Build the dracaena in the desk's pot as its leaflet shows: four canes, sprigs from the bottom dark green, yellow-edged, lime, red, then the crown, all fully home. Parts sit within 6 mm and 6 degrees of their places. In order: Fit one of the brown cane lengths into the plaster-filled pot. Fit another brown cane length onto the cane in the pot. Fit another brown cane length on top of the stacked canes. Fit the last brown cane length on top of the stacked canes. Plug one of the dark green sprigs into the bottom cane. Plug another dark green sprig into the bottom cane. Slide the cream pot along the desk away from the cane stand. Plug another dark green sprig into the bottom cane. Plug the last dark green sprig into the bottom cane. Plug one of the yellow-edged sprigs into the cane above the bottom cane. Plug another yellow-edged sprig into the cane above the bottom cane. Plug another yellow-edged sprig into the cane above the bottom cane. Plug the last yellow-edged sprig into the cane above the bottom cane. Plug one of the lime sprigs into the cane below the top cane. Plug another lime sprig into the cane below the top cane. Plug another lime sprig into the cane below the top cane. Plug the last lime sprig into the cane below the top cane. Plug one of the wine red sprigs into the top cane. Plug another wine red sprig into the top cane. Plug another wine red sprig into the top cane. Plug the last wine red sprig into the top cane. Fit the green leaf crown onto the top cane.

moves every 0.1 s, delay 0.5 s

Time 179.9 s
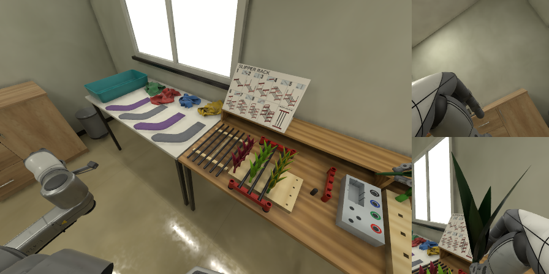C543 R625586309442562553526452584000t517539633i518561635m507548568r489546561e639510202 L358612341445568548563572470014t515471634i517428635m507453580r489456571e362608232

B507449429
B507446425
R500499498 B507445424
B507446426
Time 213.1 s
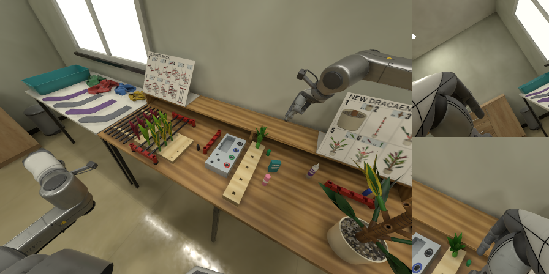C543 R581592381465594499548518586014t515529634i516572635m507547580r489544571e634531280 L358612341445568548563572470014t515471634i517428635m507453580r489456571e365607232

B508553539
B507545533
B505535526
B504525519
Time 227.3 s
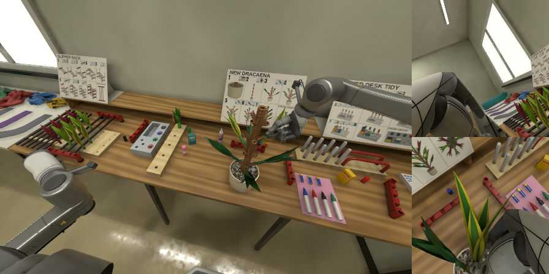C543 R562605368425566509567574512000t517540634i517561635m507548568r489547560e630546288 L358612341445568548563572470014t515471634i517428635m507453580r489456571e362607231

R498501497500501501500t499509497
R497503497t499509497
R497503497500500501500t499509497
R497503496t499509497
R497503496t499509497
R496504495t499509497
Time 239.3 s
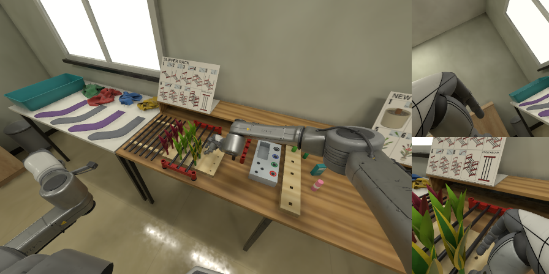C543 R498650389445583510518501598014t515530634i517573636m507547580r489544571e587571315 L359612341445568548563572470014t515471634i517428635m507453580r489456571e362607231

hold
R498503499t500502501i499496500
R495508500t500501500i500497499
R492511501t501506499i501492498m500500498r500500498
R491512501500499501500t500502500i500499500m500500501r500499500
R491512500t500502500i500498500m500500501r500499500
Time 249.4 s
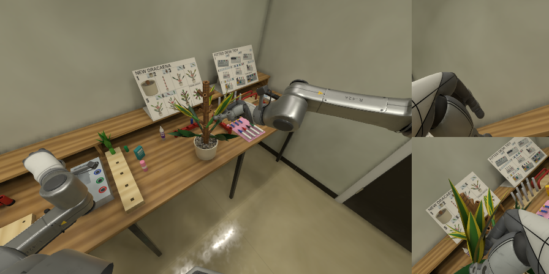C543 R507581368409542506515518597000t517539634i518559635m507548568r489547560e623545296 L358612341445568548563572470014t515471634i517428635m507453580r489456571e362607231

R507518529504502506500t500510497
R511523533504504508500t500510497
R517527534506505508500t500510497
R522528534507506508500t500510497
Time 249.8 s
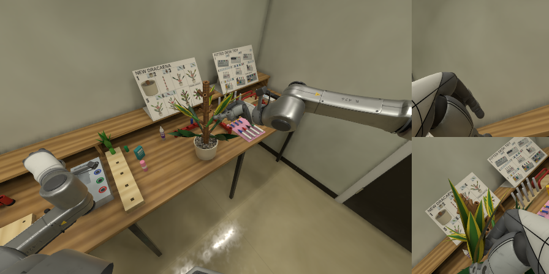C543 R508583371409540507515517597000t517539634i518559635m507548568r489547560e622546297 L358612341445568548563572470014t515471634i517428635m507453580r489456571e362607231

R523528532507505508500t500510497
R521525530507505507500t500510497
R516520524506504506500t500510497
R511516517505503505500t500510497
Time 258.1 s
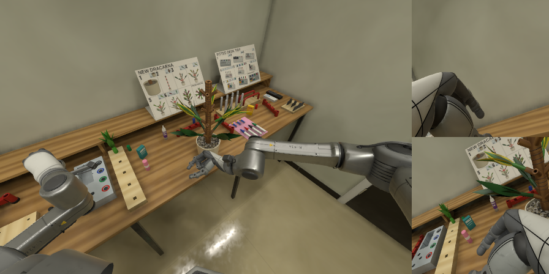C543 R482625338419552474476510597015t515529634i516572635m507547580r489544571e607572303 L358611340445568548562572470014t515471634i517428635m507453580r489456571e360607230

R500499498 B458552542
B457553543
B457553544
B457553543
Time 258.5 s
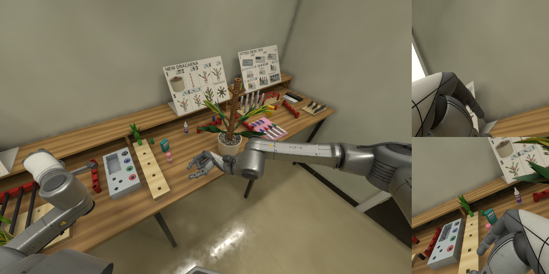C543 R483625338419552474476510597015t515529634i516572635m507547580r489544571e609573303 L358612340445568548563572470014t515471634i517428635m507453580r489456571e362607230

B459551541
B462547538
B466543535
B470538531
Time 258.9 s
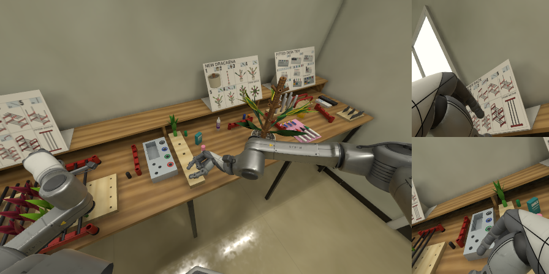C543 R483625339419553474476510597015t515529634i516572635m507547580r489544571e609573303 L358612341445568548563572470014t515471634i517428635m507453580r489456571e362607231

B475532526
B480525520
B486518514
B492510508
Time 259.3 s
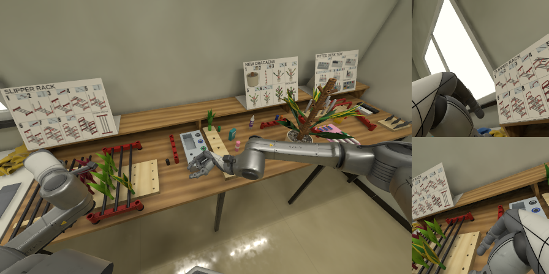C543 R483625339419553474476510597015t515529634i516572635m507547580r489544571e610572304 L359612341445569548563572470014t515471634i517428635m507453580r489456571e363607231

hold
hold
hold
hold
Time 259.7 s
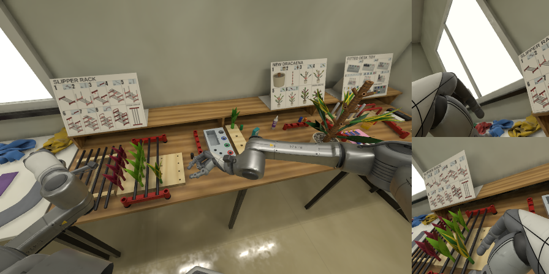C543 R484625339419553475476510597015t515529634i516572635m507547580r489544571e610572304 L359612341445568548563572470014t515471634i517428635m507453580r489456571e363608232

hold
hold
hold
hold
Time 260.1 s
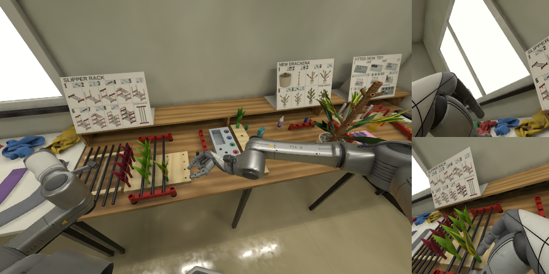C543 R483625339419552475476510597015t515529634i516572635m507547580r489544571e609572304 L359612341445568548563572470014t515471634i517428635m507453580r489456571e362608232

hold
hold
R498501501501500499500
R494504503501500497500
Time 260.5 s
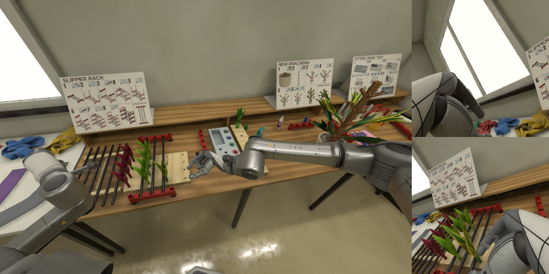C543 R483625339419553474476510597015t515529634i516572635m507547580r489544571e609572304 L359612341445568548563572470014t515471634i517428635m507453580r489456571e362607231

R490509507502500494500
R487512511503500492500
R482516515504501490500
R477519519505501488500
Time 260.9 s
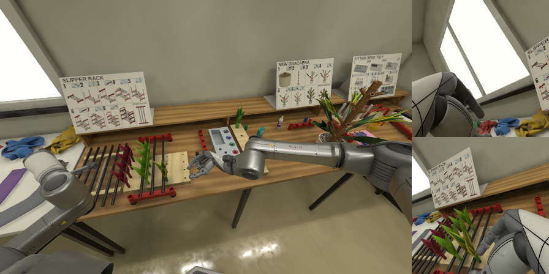C543 R483625339419552474476510597015t515529634i516572635m507547580r489544571e609572304 L359612341445568548563572470014t515471634i517428635m507453580r489456571e362607231

R474522521507502485500
R472523522508502484500
R471522519507502485500
R472521515506502486500
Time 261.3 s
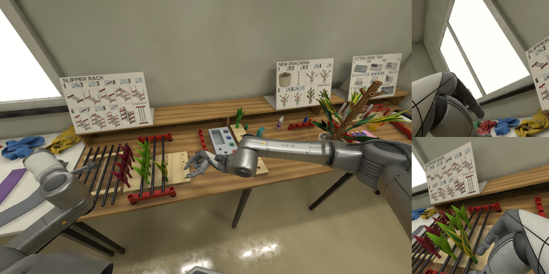C543 R479629342423559476476509597015t515529634i516572635m507547580r489544571e603574307 L359612341445568548563572470014t515471634i517428635m507453580r489456571e362607231

R476520508506502489500
R480517504505502492500
R487512501504502495500
R492508499503501497500
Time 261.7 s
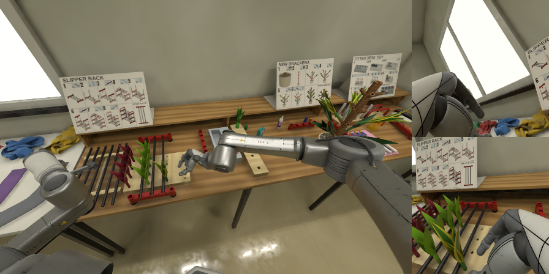C543 R469640352436575482479505598015t515529634i516572635m507547580r489544571e587577314 L359612341445568548563572470014t515471634i517428635m507453580r489456571e362607231

hold
R499500498500500499500
R500499499
hold
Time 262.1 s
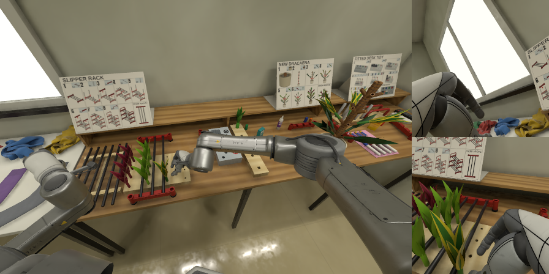C543 R459649357449586489482502598015t515529634i516572635m507547580r489544571e570579317 L359612341445568548563572470014t515471634i517428635m507453580r489456571e363608231

Rt500501500i500499500
R499503498t500500501
R496508498501500500500t500504499i500495499m500500499r500500499
R494512498t500501500i500499500m500499500r500499500
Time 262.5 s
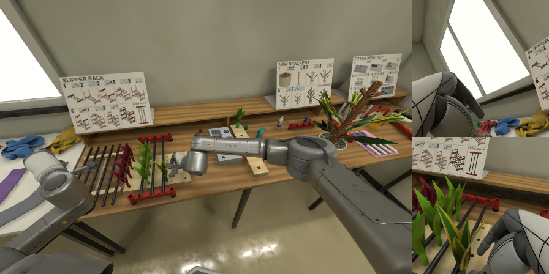C543 R456651357452587491482500598015t515529634i516572635m507547580r489544571e566580317 L359612341445568548563572470014t515471634i517428635m507453580r489456571e362608231

R493513497t500501500m500500501r500499500
R493513497t500504499i500497499m500500499r500500499
R493513497t500500501i500499500m500501500r500501500
R494512498t500501500i500499500
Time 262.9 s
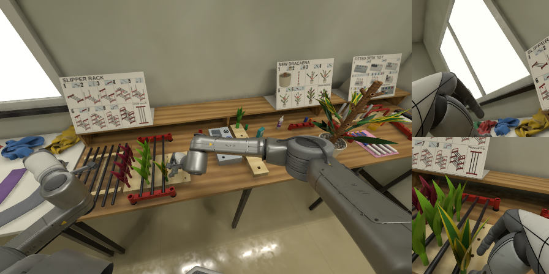C543 R456652357452587491483500598014t515530634i516572635m507547580r489544571e565581317 L359612341445568548563572470014t515471634i517428635m507453580r489456571e362608231

R496509498501501500500t500504499i500496499m500500499r500500499
R498505498t500501500i500499500m500500501r500500501
Rt500503500i500498500m500499500r500499500
Rt500498501i500502501m500500501r500500501
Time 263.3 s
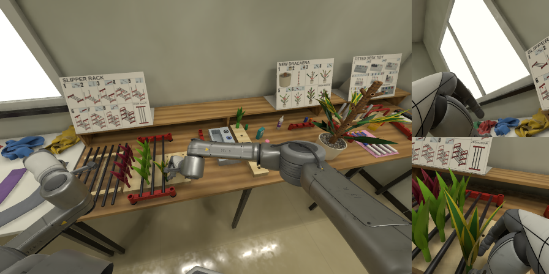C543 R453658357452588492482500598011t515532634i517570635m507547580r489543571e562584316 L359612341445568548563572470014t515471634i517428635m507453580r489456571e363608231

hold
hold
hold
R500498499t500499500
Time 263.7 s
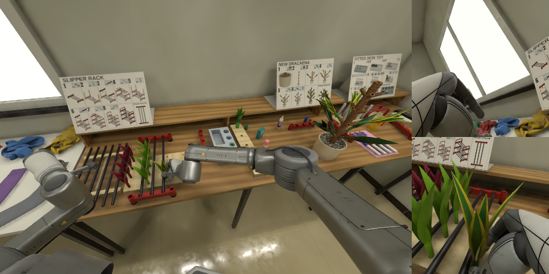C543 R451662356452588492483499599006t516535634i517567634m507547579r489543571e559588315 L359612341445568548563572470014t515471634i517428635m507453580r489456571e363608231

hold
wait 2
Rt501504500i500497500
Rt501505500i500495500
Rt501505500
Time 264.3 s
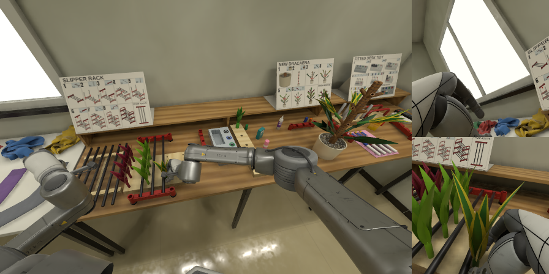C543 R451662356452588493483499599009t516533634i517569635m507547580r489543572e559588315 L359612341445568548563572470014t515471634i517428635m507453580r489456571e363608231

Rt501505500i500495500
Rt501504500i501495500
Rt500501500i500499500
Rt500505498i501495498m500500499r500500499
Rt501509497i501491497m500500497r500500497
Rt501512496i502489496m500500496
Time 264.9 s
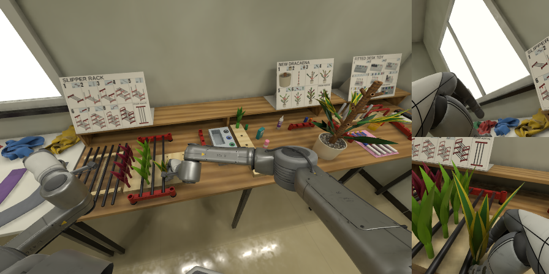C543 R451662356452588493483499599003t516537634i517565636m507547580r489543572e559588315 L359612341445568548563572470014t515471634i517428635m507453580r489456571e363608231

Rt501511496r500500497
R501496499t501512496i502489496m500500497r500500497
R501491499t501511497m500500497r500500497
R501487499t501511497m500500497r500500497
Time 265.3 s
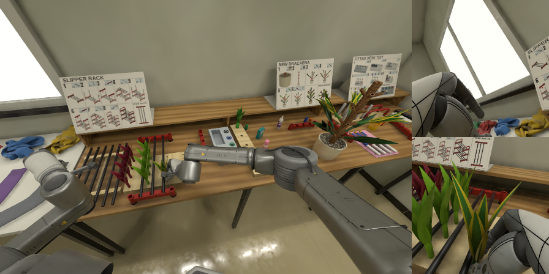C543 R451662356452588493483499599001t516538635i517563636m507547580r489543571e559588315 L359612341445568548563572470014t515471634i517428635m507453580r489456571e363608231

R500485499t501511497m500500497r500501497
R500483499
R500481499500500499500t501510497m500500497r500501497
R501477501501500497500t501510497m500500497r500501497
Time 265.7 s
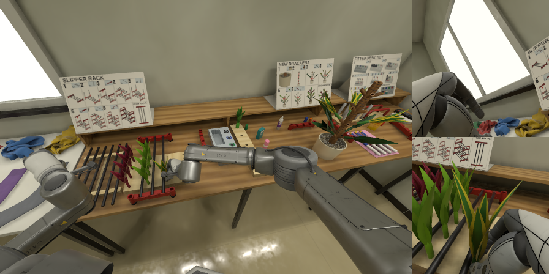C543 R451662356452588493483499599000t517540634i518562635m507547576r489543567e559587315 L359612341445568548563572470014t515471634i517428635m507453580r489456571e363608231

R501471504501500495500
R500464510503500493500t501510497m500501497r500501499
R499458515505501492500
R499453518506502490500
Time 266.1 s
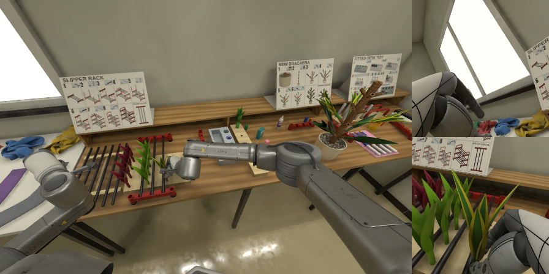C543 R451656356452588493483499599000t517540634i518562635m507547572r489544564e560584316 L359612341445568548563572470014t515471634i517428635m507453580r489456571e363608231

R499450520508502489500
R499450519509503489500
R499453516508503489500
R498459513507503490500
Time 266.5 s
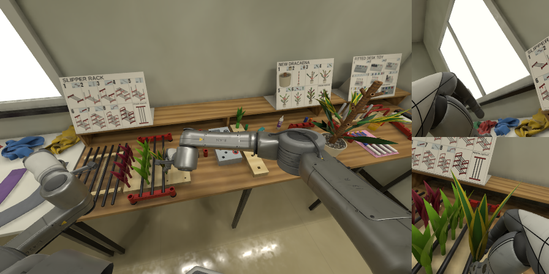C543 R451644359458591495483498599000t517540634i518562635m507548569r489545561e558574320 L359612341445568548563572470014t515471634i517428635m507453580r489456571e362608231

R498465510506503492500
R499474508504502494500
R499482505502501496500
R500489502502501498500
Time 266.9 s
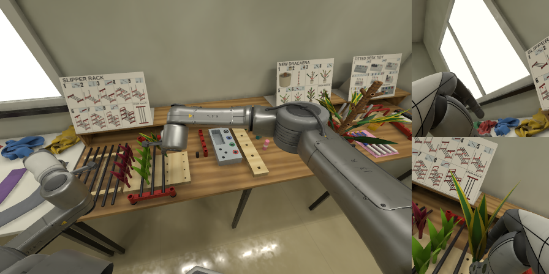C543 R451624368473596506486489598000t517540634i518561635m507549568r489546561e552556323 L359612341445568548563572470014t515471634i517428635m507453580r489456571e363608231

R501495500
hold
hold
hold
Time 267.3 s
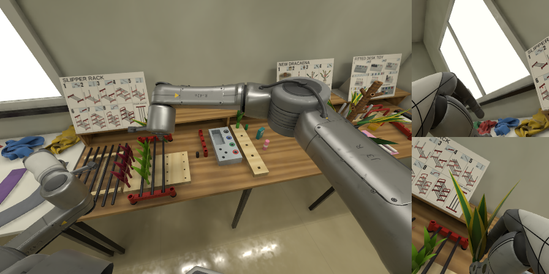C543 R451609374485598515488483598000t517540634i518561635m507549568r489546561e545543323 L359612341445568548563572470014t515471634i517428635m507453580r489456571e363608231

B500499500
B501496501
B501491502
B502486503
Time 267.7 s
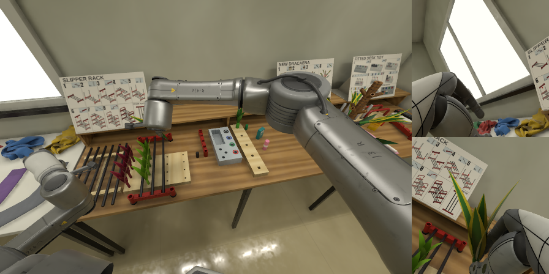C543 R450607375487598517489482598000t517540634i518561635m507549568r489546561e544541322 L359612341445568548563572470014t515471634i517428635m507453580r489456571e363608231

B502482504
B503477505
B504473506
B504468508
B505464509
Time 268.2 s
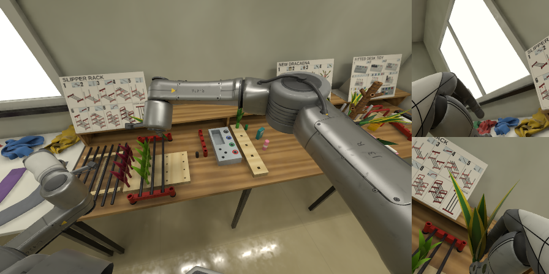C543 R451607375487598517488482598000t517540634i518561635m507549568r489546561e545541322 L359612341445569548563572470014t515471634i517428635m507453580r489456571e363608231

B505460509
B506456509
B507452511
B507449512
